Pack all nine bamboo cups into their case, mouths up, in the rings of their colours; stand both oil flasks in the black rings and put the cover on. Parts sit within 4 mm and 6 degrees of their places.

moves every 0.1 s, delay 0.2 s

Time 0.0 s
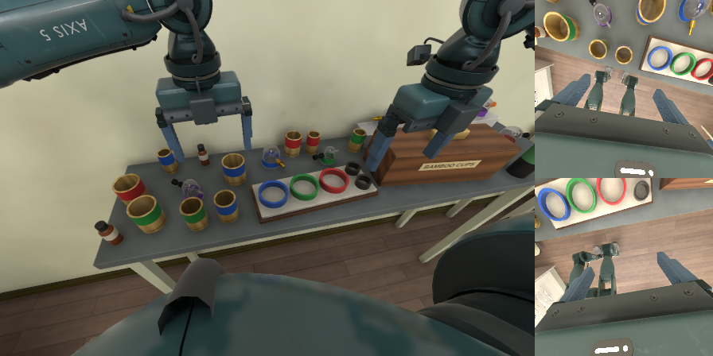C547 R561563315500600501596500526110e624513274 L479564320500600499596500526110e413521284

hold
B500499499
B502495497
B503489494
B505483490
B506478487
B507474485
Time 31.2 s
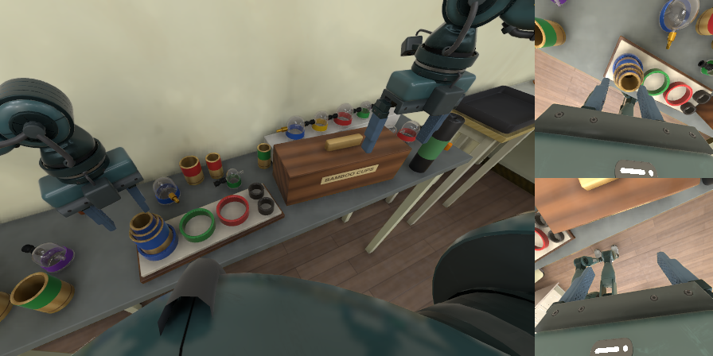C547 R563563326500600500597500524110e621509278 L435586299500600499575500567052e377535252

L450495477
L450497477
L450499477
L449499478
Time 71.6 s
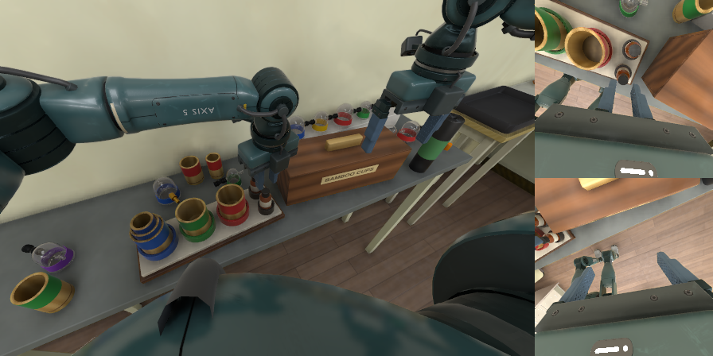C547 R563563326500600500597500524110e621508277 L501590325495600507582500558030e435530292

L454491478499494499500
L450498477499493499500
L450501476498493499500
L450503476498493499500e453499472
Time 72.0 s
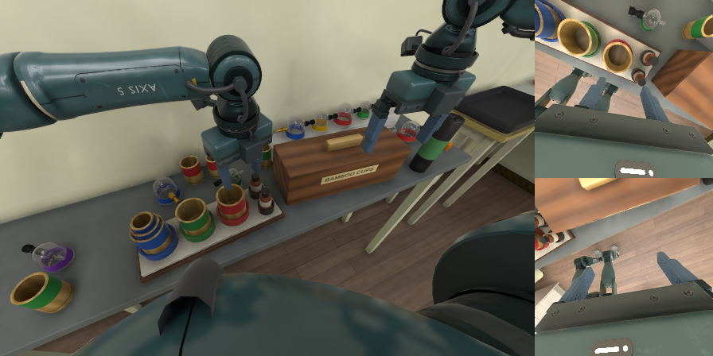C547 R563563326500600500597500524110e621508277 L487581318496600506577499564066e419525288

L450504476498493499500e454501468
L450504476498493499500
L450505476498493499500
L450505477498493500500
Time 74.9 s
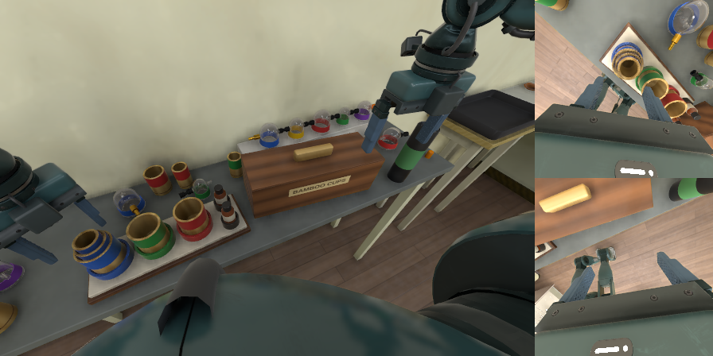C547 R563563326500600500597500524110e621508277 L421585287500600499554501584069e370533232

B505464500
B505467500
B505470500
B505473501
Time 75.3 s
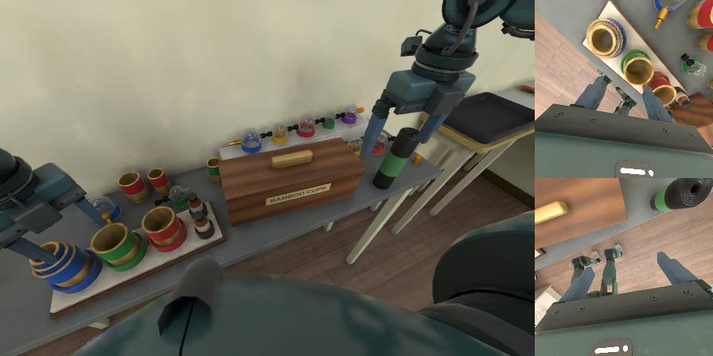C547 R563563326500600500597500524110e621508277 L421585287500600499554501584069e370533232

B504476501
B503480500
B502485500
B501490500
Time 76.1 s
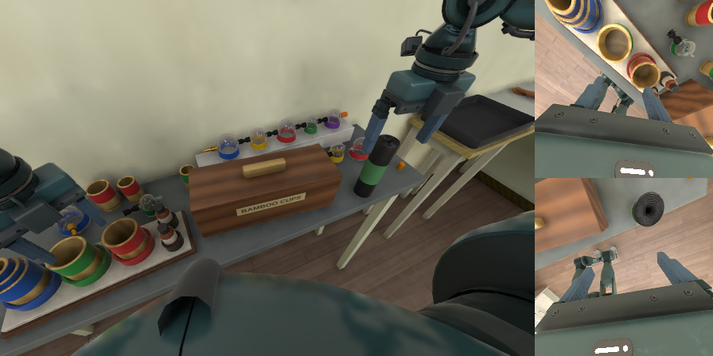C547 R563563326500600500597500524110e621508277 L421585287500600499554501584069e370533232

hold
L499500500
L493499497
L485499493
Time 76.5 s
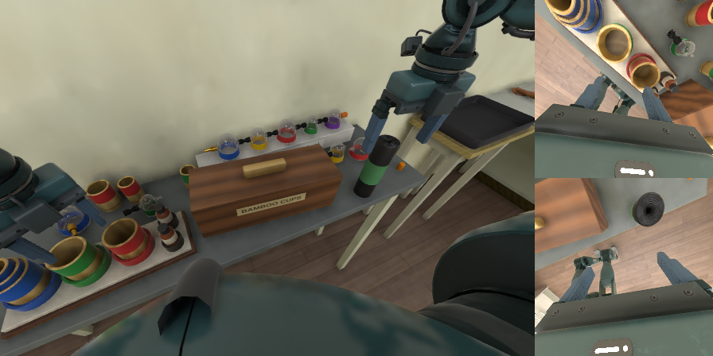C547 R563563326500600500597500524110e621508277 L421585287500600499554501584069e370533232

L473497487
L462496482
L455495478
L452495477
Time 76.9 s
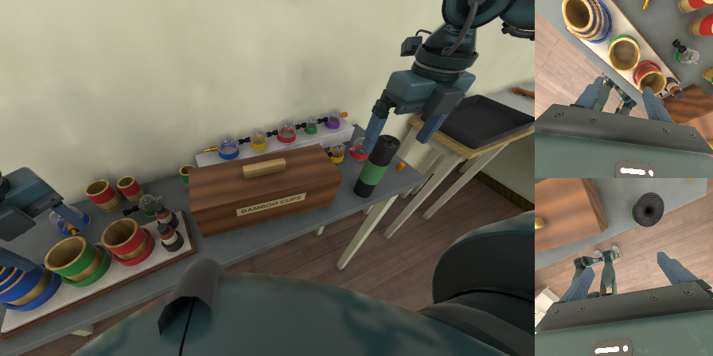C547 R563563326500600500597500524110e621508277 L413584283501600499554500584069e369534225

L450495477
L450496476
L449496476
L450495476
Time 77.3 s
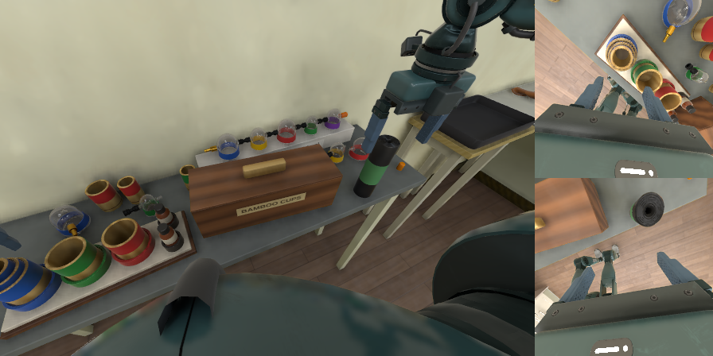C547 R563563326500600500597500524110e621508277 L392582273501600500554500584069e369537204

L451495477
L450495477e508506480
L450497477e507506484
L450499476e505504489
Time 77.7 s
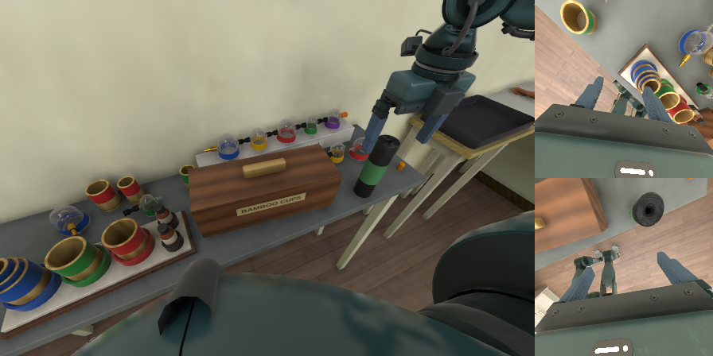C547 R563563326500600500597500524110e621508277 L371580263501600500554500584069e372539190

L450503476e504503491
L453509478
L464520484
L476531490
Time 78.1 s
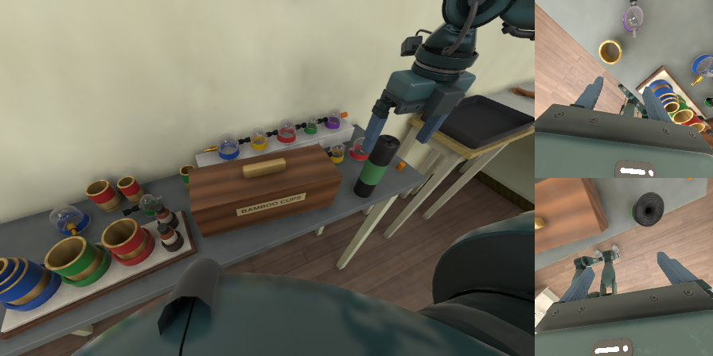C547 R563563326500600500597500524110e621508277 L349581253501600500554499584069e375541185

L489537496
L497537499
L500529500
L500518500
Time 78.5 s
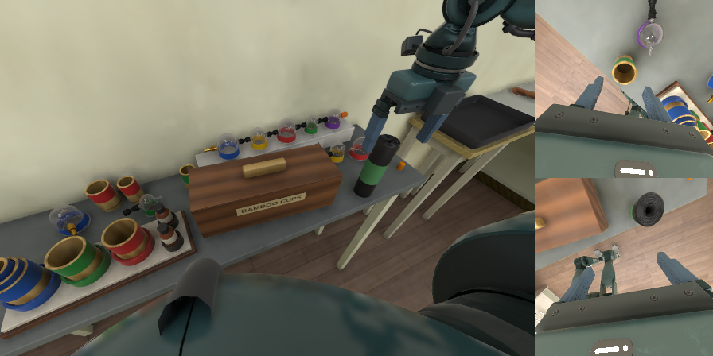C547 R563563326500600500597500524110e621508277 L340594249501600500554500584069e376541183

L500509500
hold
hold
hold
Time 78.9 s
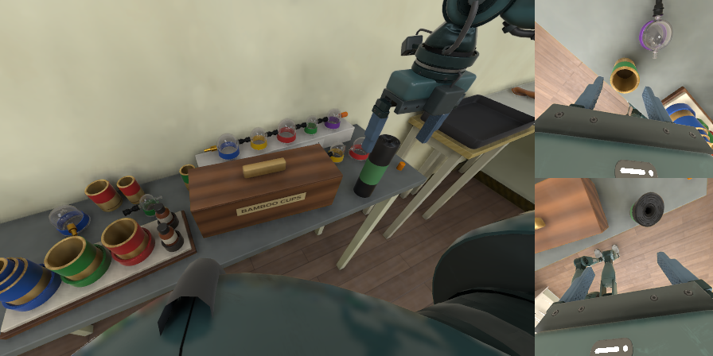C547 R563563326500600500597500524110e621508277 L340601249501600500554500584069e376540183

hold
L500506501
L500512502
L500515501
L500513500
L500507500
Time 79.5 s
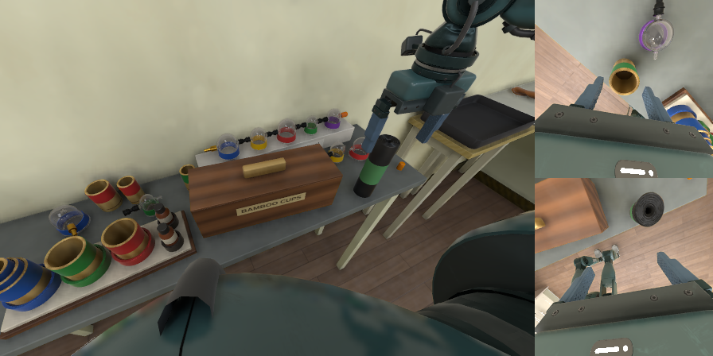C547 R563563326500600500597500524110e621508277 L340603250501600500554500584069e375540183

hold
hold
L500500500500500500480
hold
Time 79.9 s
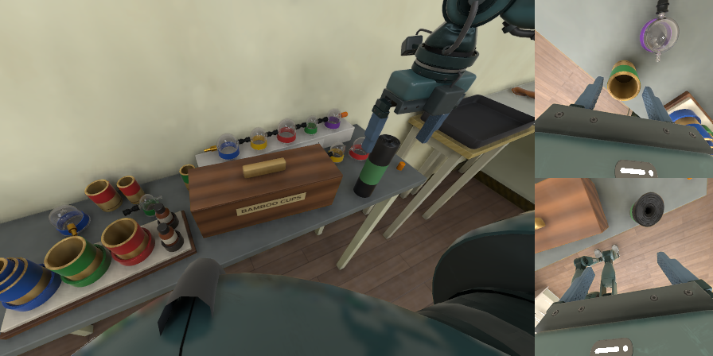C547 R563563326500600500597500524110e621508277 L340607250501600500554500584069e375540184

hold
hold
L500499500
L500493500
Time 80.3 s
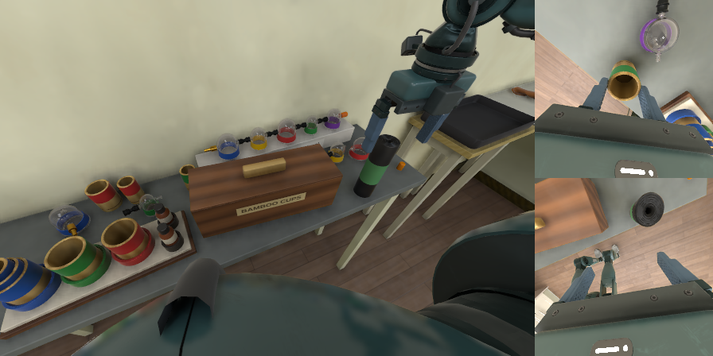C547 R563563326500600500597500524110e621508277 L340607250501600500554500584054e375540184

L500484500500500500494e502504498
L501471500
L501460500
L503453501
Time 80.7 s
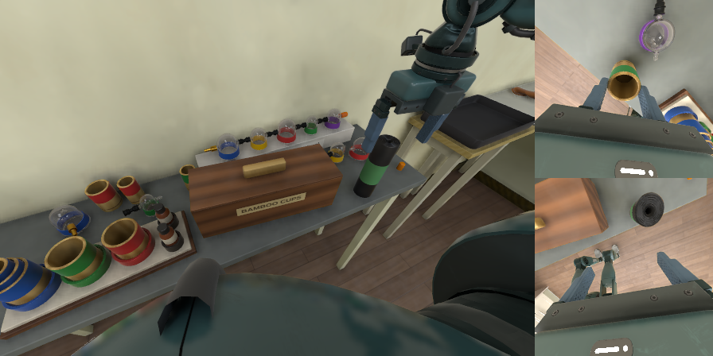C547 R563563326500600500597500524110e621508277 L340602250501600500554500584054e375541183

L508451504
L521458512
L533468519
L541478524
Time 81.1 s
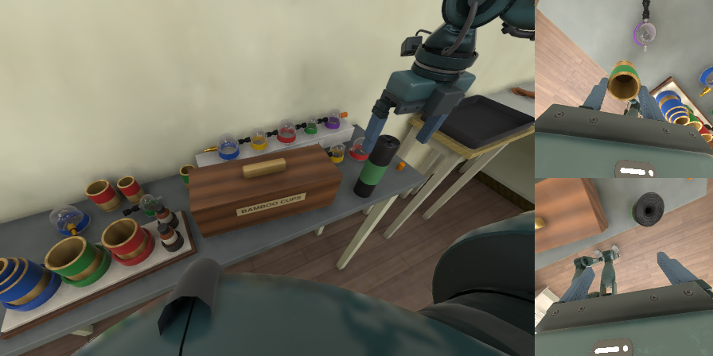C547 R563563326500600500597500524110e621508277 L343582251500600500554500584054e375541184

L544485526
L545490527
L546493527
L547494527
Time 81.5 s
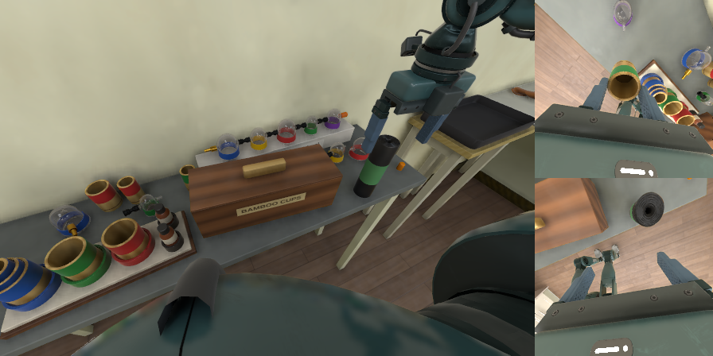C547 R563563326500600500597500524110e621508277 L361574261500600499554500584054e373539189

L547495527
L547497527
L546498527
L546501527e497490537
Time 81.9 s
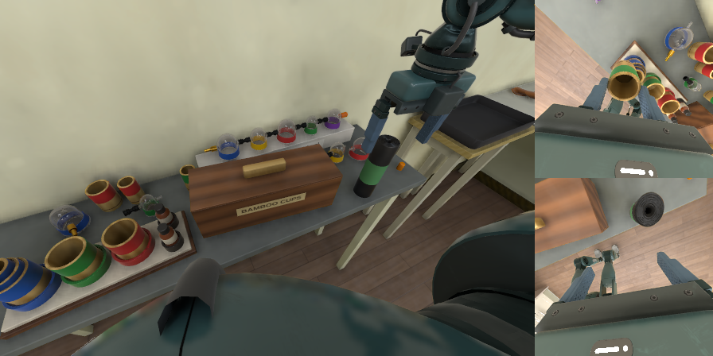C547 R563563326500600500597500524110e621508277 L381571273500600499554501584054e370537199

L545505526e499489538
L538510522e500493532
L529515517e501499526
L517515510e501500515
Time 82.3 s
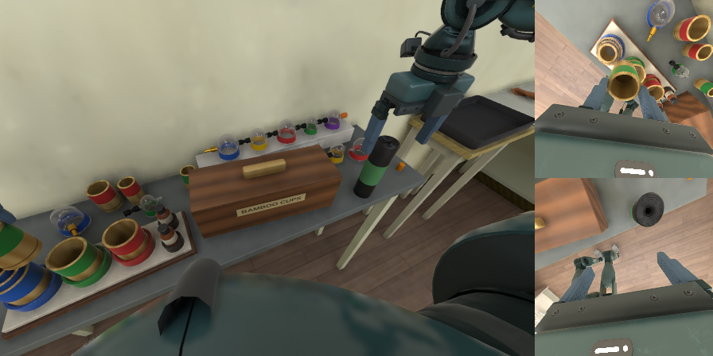C547 R563564326500600500597500524110e621508278 L400573284500600499554501584054e368533215

L508513504
L502508501
hold
hold
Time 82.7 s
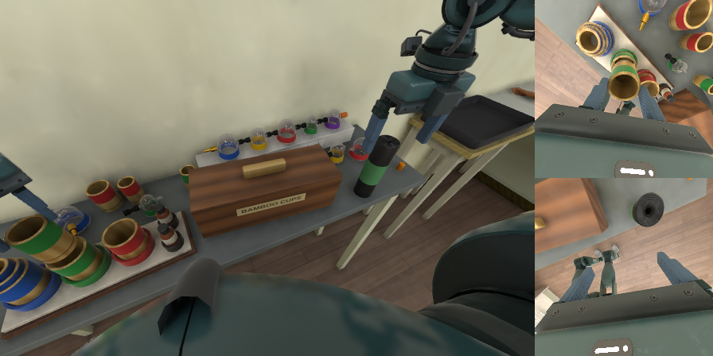C547 R563563326500600500597500524110e621508277 L407578287501600499554501584054e369533223

hold
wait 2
L500506500
L500513499
L500520499
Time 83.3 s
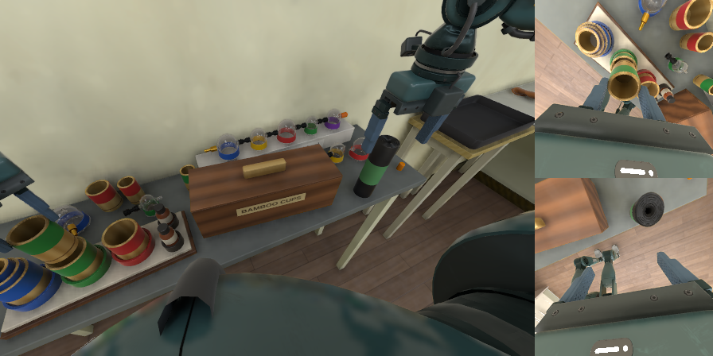C547 R563564326500600500597500524110e621508277 L406579287501600499554500584054e369533223

L500525500
L500529500
L500530500
L500524500
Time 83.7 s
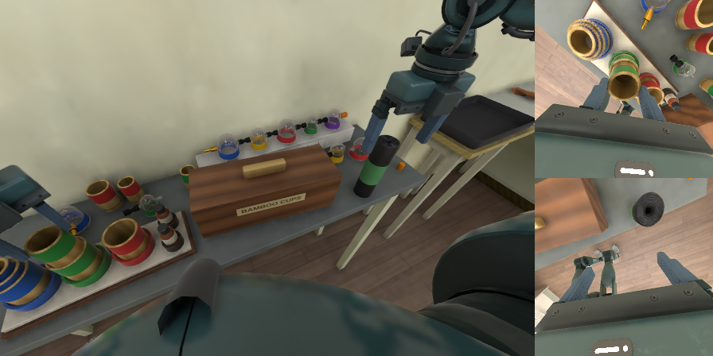C547 R563564326500600500597500524110e621508277 L406588287500600499554501584054e368535222

L500516500
L500508500
hold
L500500500
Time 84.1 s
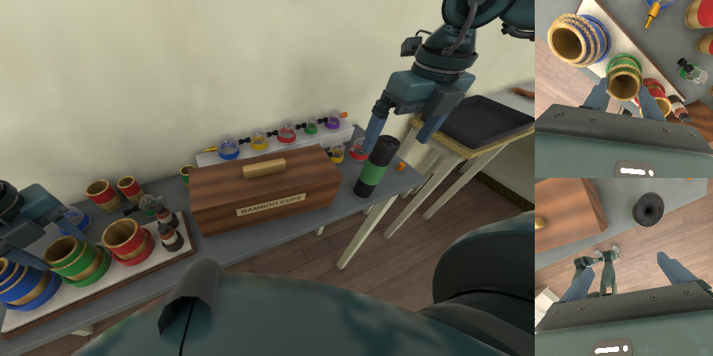C547 R563564326500600500597500524110e621508277 L406598287500600499554501584054e368538222

hold
L500500500500500501510
L500500500500500501508
hold
hold
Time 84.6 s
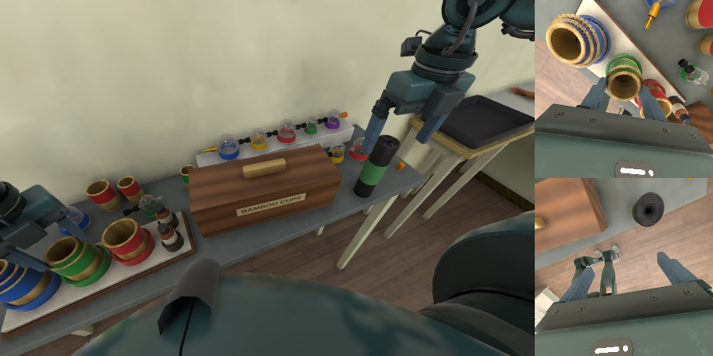C547 R563564326500600500597500524110e621508277 L406598287500600499554501584063e368538222

L500499500
L500492500
L500483500
L501470500
L503462503500500500495
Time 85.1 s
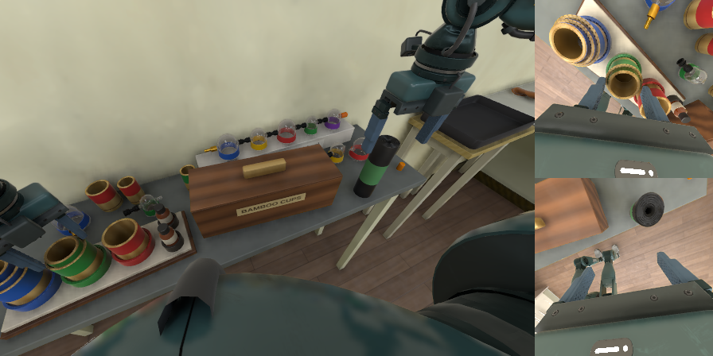C547 R563564326500600500597500524110e621508277 L406595287500600499554501584062e368538223

L510465516e503486521
L519473530
L526484540
L529491545
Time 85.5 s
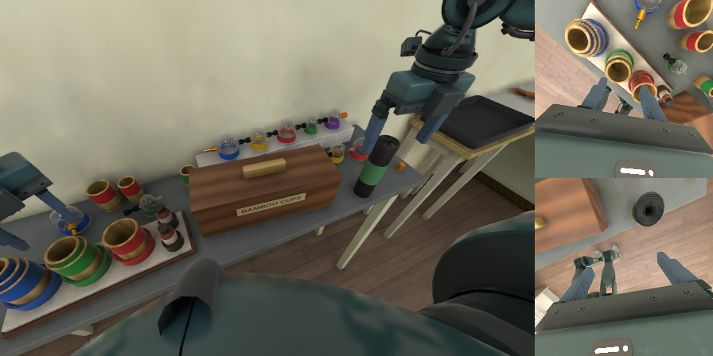C547 R563563326500600500597500524110e621508278 L409581292500600500554501584057e369534226

L531496547500500499500
L531498547
L531500547e528495547
L531501548e531495544
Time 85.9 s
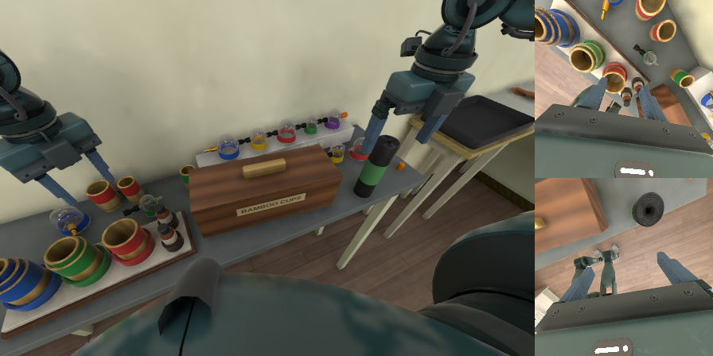C547 R563564326500600500597500524110e621508277 L422578311500600498554501584057e376530249

L530502547e534496541
L530504547
L530508547
L528514544
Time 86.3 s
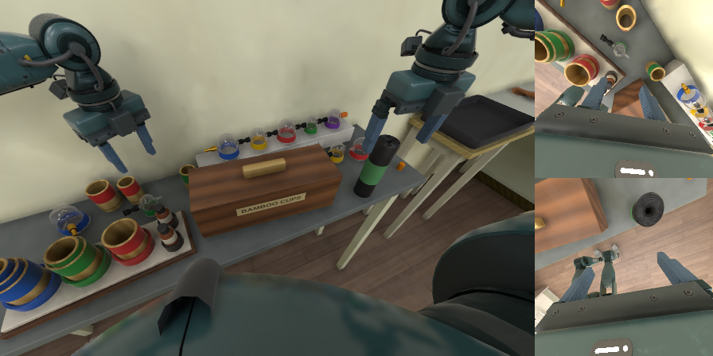C547 R563563326500600500597500524110e621508277 L435578331500600498554501584057e389528268

L522525535
L514535524
L506540512
L501539504
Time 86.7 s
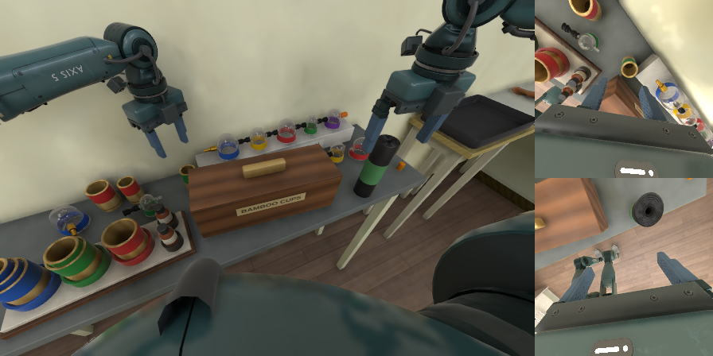C547 R563563326500600500597500524110e620508277 L446585347500600499554501584057e406531282

L499530500
L499519500
L500509500
hold
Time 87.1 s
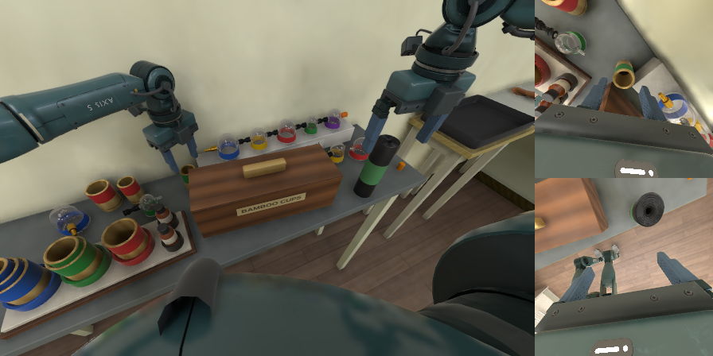C547 R563563326500600500597500524110e621508277 L447600349500600499554501584057e409538285

hold
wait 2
L499506500
L499512500
L499515500
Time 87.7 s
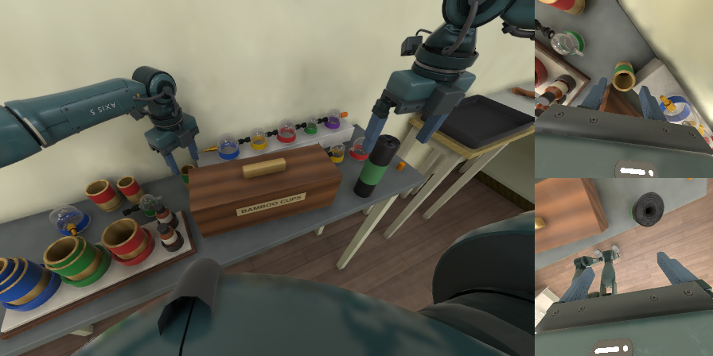C547 R563563326500600500597500524110e621508277 L447601349500600499554500584057e409540284

L500512500
L500507500
hold
hold
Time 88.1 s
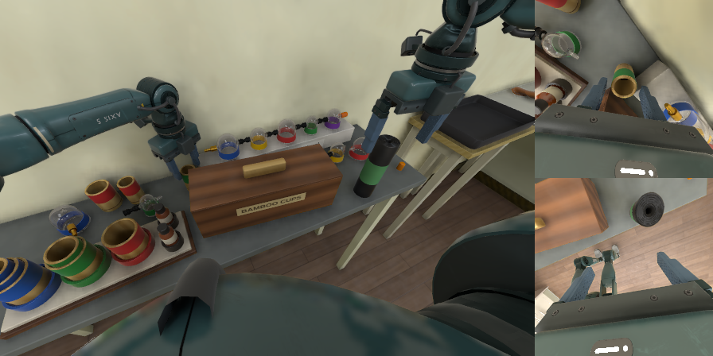C547 R563563326500600500597500524110e621508277 L447607349500600499554501584057e410542285

L500500500500500500480
hold
hold
hold
hold
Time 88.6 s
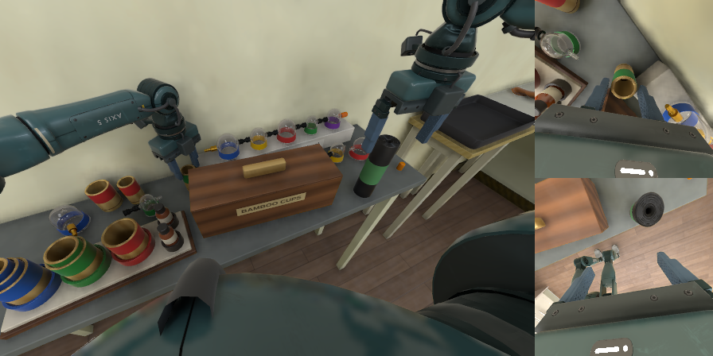C547 R563563326500600500597500524110e621508277 L447607349500600499554500584046e410543285

hold
L500499500500500500494
L500493500
L500485500
L500473500
L500462499
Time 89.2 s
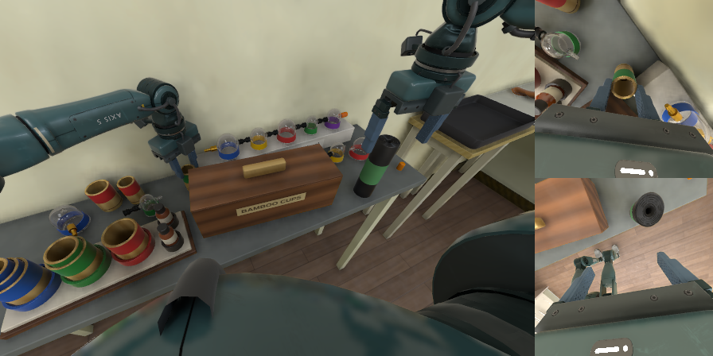C547 R563563326500600500597500524110e621508277 L447606349500600499554501584042e410542284

L498455497
L495454492
L487460481
L480469470
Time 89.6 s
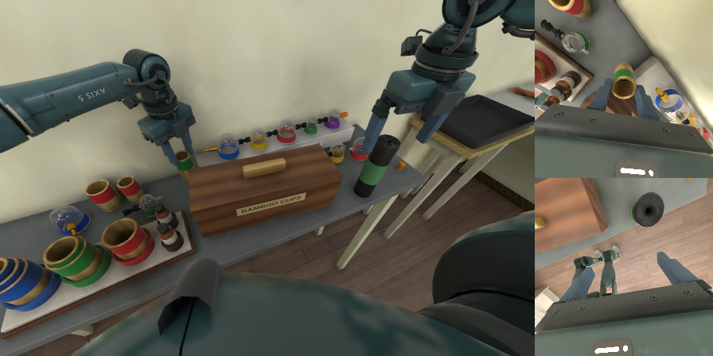C547 R563563326500600500597500524110e621508277 L447591349500600500554500584042e408535284

L475478462
L473483459
L472488457
L472491457
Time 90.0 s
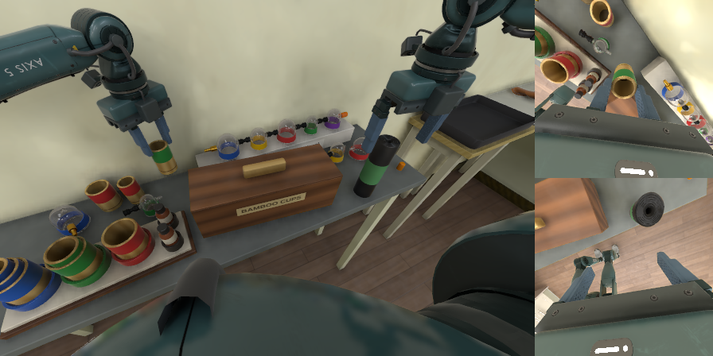C547 R563563326500600500597500524110e621508277 L439577337500600500554500584042e397528275

L472493456e469497459
L472494456
L472495456
L472496456
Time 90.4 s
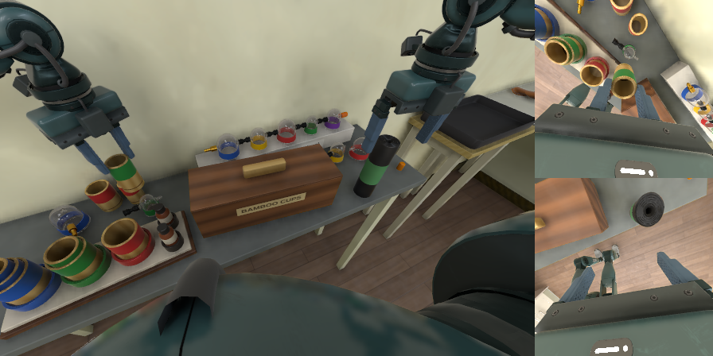C547 R563563326500600500597500524110e621508277 L427572319500600500554500584042e382527259

L472498457
L473501458
L476505464
L481509472
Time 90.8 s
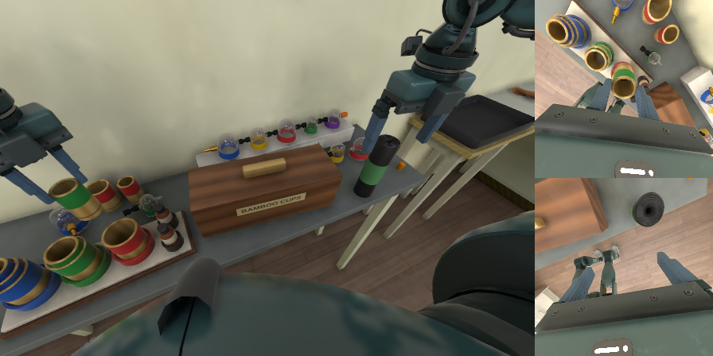C547 R563563326500600500597500524110e621508277 L415570300500600500554500584042e372529240

L488511482
L495510491
L498507498
L500503500
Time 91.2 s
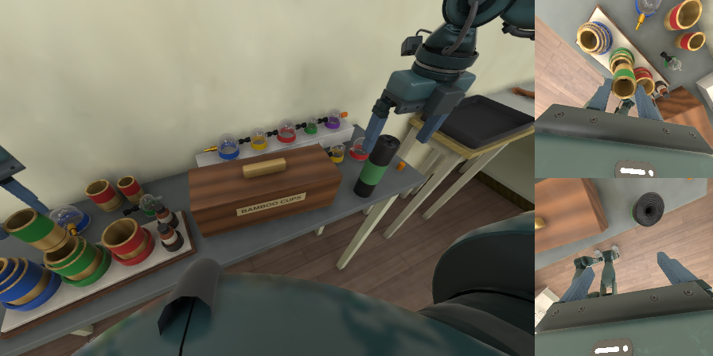C547 R563563326500600500597500524110e621508278 L407574288501600499554500584042e369532225

hold
hold
hold
L499506500
L499513500
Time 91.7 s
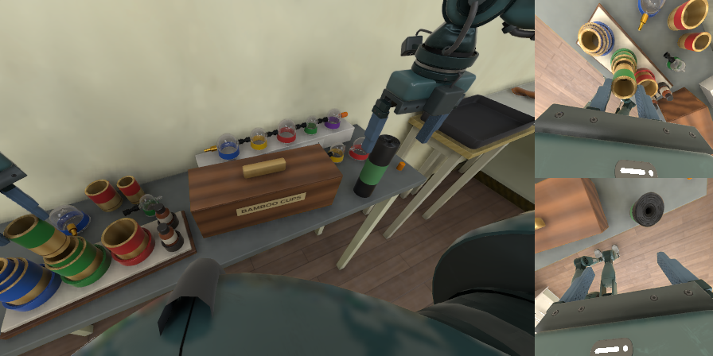C547 R563563326500600500597500524110e621508277 L407575287500600499554501584042e369533224

L499520500
L500525500
L500530500
L500531500e500504498
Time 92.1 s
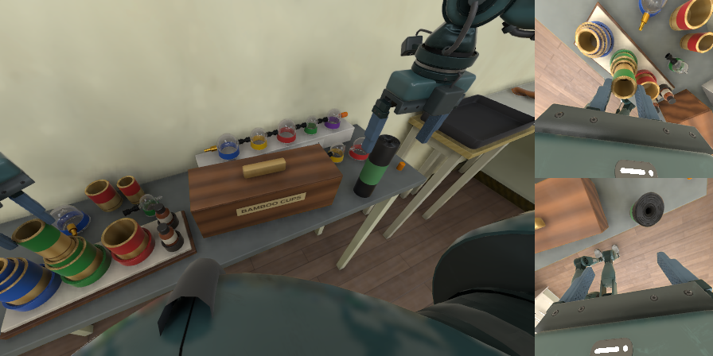C547 R563563326500600500597500524110e621508277 L406580287500600499554501584042e369534223

L500525500
L500516500
L500508500
hold
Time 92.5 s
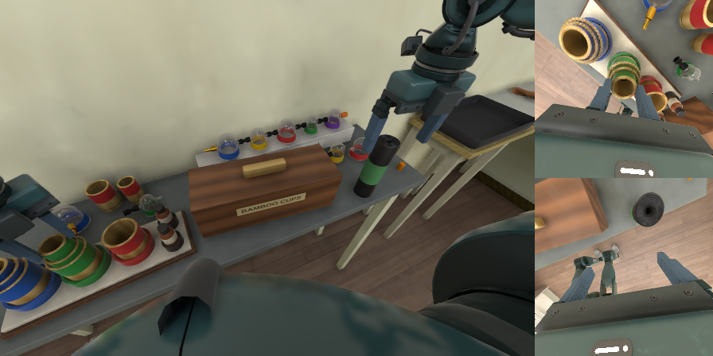C547 R563563326500600500597500524110e621508277 L406593287500600499554501584042e368536222

hold
L500501500500500500510
L500501500500500500508
hold
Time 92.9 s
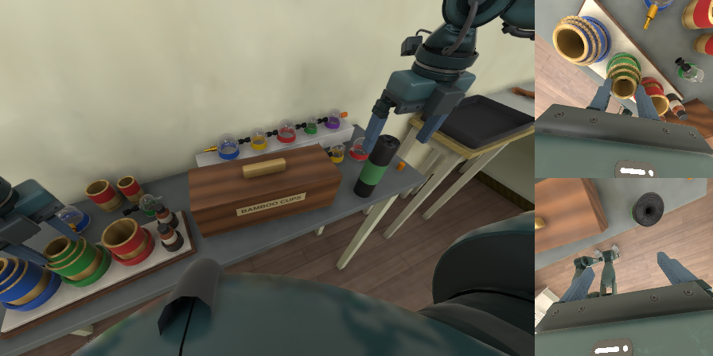C547 R563563326500600500597500524110e621508277 L406595287500600499554500584042e368537222

hold
L500496500
L500489500
L498481506
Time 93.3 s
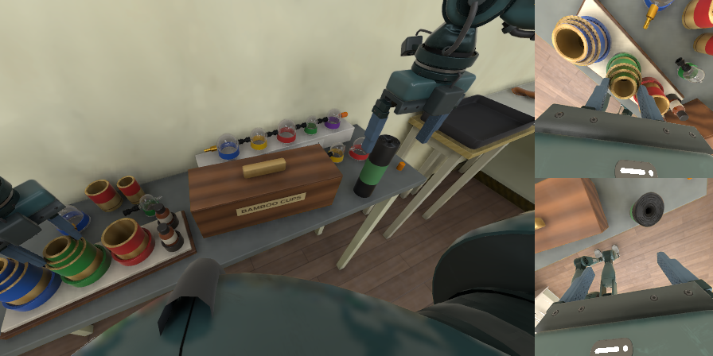C547 R563563326500600500597500524110e621508277 L406595287500600499554501584050e368537222

L494475518501500501500
L490477532501500502519
L487484543501500502500
L486491550501500502500
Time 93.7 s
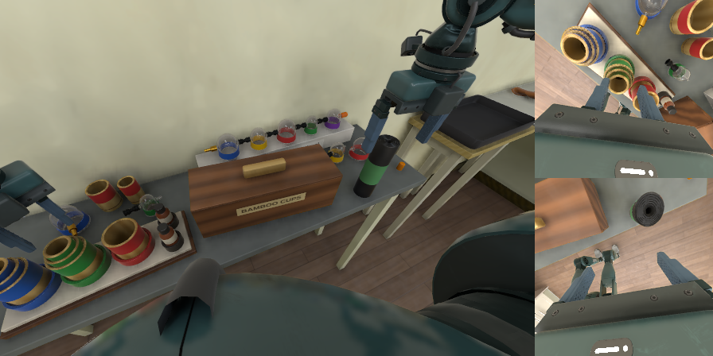C547 R563563326500600500597500524110e621508278 L405586292500600500554500584050e369535225

L485495552501500502500e511493538
L484500553502500502500
L484503553502500502500
L486512547502500502500
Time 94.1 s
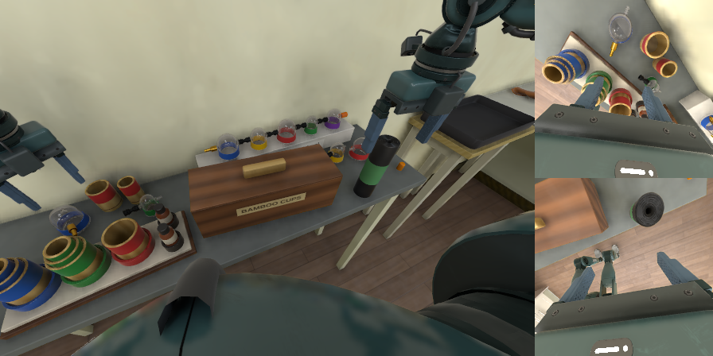C547 R563563326500600500597500524110e621508277 L399583313497600501554501584069e372533240

L488521538502500503500
L491530524
L496535511502500502500
L499533503502500502500
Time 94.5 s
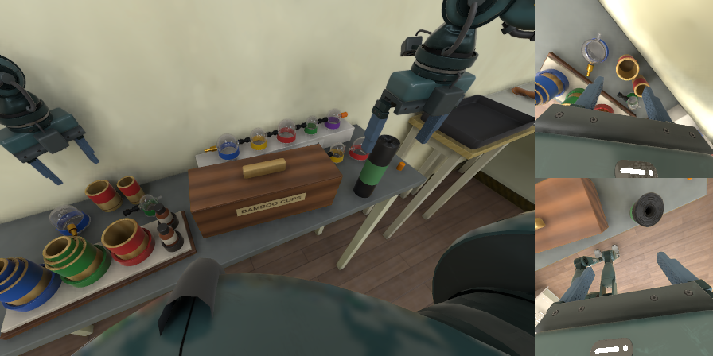C547 R563563326500600500597500524110e621508277 L393589332494600503554501584069e379534255

L499523500
L500513500
hold
L500501500
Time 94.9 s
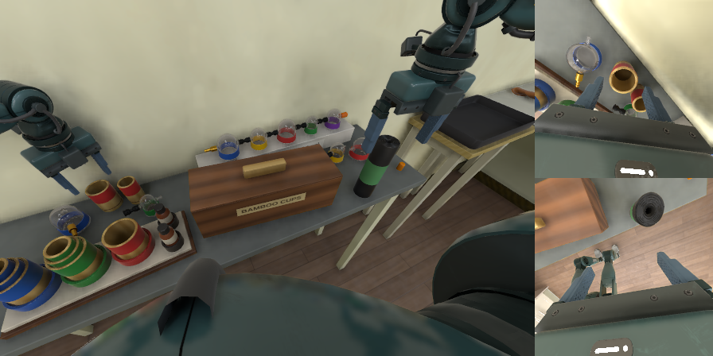C547 R563563326500600500597500524110e621508277 L393600333492600504554500584069e380539257

hold
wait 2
L500506500
L499512500
L499515500
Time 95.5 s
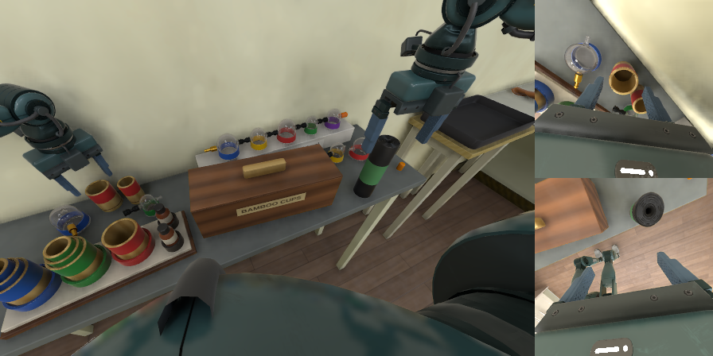C547 R563563326500600500597500524110e621508277 L393601333492600505554500584069e380539257

L500512500
L501507500
hold
hold
